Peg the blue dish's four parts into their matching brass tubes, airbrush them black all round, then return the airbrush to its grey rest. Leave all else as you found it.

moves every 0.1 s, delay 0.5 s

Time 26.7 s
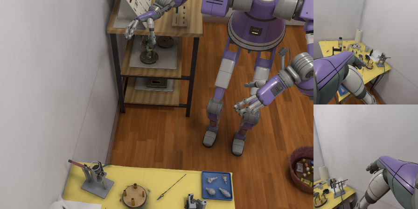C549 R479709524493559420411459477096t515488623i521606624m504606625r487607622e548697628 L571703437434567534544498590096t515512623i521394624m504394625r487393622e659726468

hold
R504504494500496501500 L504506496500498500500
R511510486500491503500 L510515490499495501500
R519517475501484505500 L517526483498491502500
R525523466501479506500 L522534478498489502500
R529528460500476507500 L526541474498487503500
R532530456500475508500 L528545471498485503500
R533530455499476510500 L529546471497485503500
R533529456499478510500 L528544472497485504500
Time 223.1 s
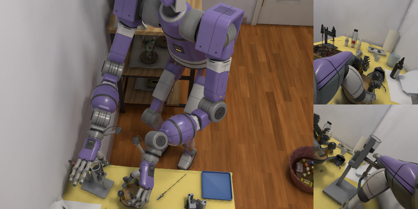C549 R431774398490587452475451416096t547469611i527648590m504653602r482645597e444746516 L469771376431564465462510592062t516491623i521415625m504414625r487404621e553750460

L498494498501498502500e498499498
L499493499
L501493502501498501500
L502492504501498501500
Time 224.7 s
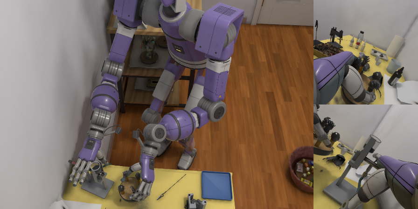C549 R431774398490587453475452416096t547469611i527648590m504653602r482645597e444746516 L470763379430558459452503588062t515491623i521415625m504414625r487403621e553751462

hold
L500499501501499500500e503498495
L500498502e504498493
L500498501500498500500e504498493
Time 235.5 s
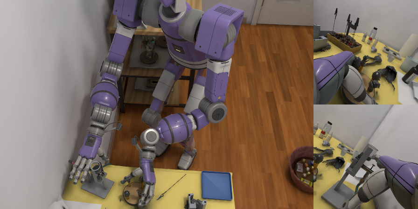C549 R433768398489589456475455415096t547469611i527644597m504653602r482645597e443745515 L472780382436557448437501578096t515513623i521395624m504395625r487393621e553750460

hold
R500498500 L502500501
R499489501 L509497507
R499478504499500500500 L518492515
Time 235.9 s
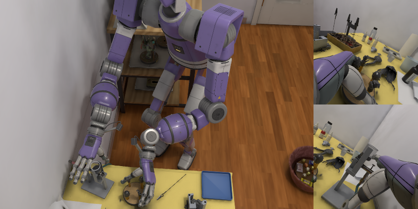C549 R433768398489589456475455415096t547469611i527644597m504653602r482645597e443745515 L472780382436557448437501578096t515512623i521393624m504394625r487393621e553750460

R501469513497500501500e490500512 L526483521
R503467523494500503500 L531474524
R506472532491500504500 L532470525e538497510
R507480536490500505500 L530471524e534495508
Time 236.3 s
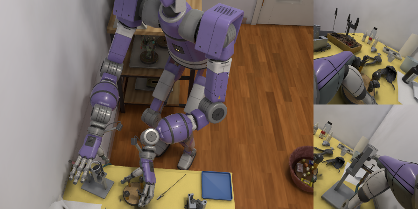C549 R433768398489589456475455414096t547469611i527644597m504653602r482645597e443745515 L472780382436557448437501578096t515512623i521394624m504394625r487393621e554750460

R506487531491500504500 L524477519e527495507
R504491523493500503500 L518483514
R502495512496500502500 L509491507
hold
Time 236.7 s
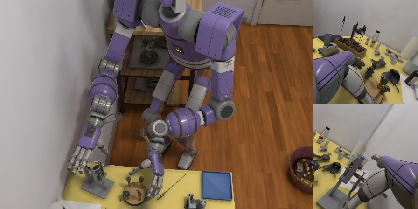C549 R433757403487587452475451417096t547469611i527644597m504653602r482645597e440745519 L482774390436557448437501578096t515512623i521394624m504394625r487393621e565751465

hold
hold
hold
hold
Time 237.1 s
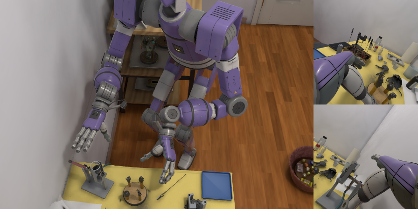C549 R435750415483579442478439424096t547469611i527644597m504653602r482645597e442749533 L492764398436557448437501578096t515512623i521394624m504394625r487393621e576749468

L500500501
hold
hold
hold
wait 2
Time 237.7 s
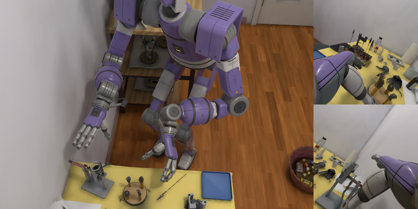C549 R435749416482578441479438424096t547469611i527644597m504653602r482645597e442749535 L493763399436557448437501578096t515512623i521394624m504394625r487393621e577749469

hold
hold
hold
hold
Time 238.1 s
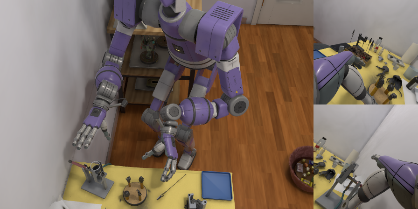C549 R435749416482578441479438424096t547469611i527644597m504653602r482645597e442749535 L493763399436557448437501578096t515512623i521394624m504394625r487393621e577749469

hold
hold
hold
hold
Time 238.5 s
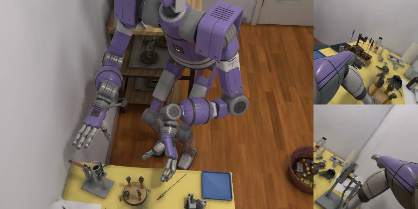C549 R435749416482578441479438424096t547469611i527644597m504653602r482645597e442749535 L493763399436557448437501578096t515512623i521394624m504394625r487393621e577749469

hold
hold
hold
hold
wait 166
done
